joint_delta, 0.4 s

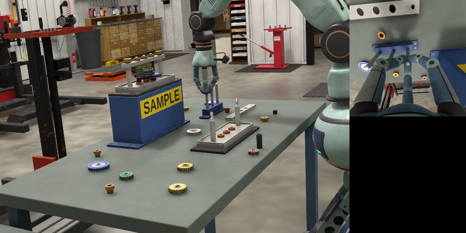R joints 32 27 100 7 46 -67, 415 -266 102, 1 1 -100, 86 51 1, 5, tips 0 -10 146, 10 6 147, -8 5 147. Torso joints 272. Base. Camera 314 1521 438, 12 -96 -23, -99 -11 -8

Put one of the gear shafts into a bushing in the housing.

R500495499499506501495t500512493i484491490m516491489 B500500500
